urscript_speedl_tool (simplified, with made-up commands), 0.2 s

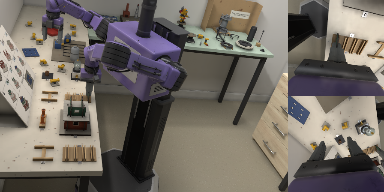R -355 685 1507, 0 100 0, 99 0 -15, 70. L -115 821 1270, 0 100 0, -98 0 -19, 3. Base. Camera 863, 10 53 84, 98 -19 0

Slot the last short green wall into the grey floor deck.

right: speedl(in_tool([0.000, 0.000, 0.000, 0.00, 0.00, 0.00]), a=5)
right: rq_move(65)
left: speedl(in_tool([-0.001, 0.000, -0.005, 0.00, 0.00, 0.00]), a=5)
left: rq_move(254)
set_base([0.000, 0.000, 0.00])
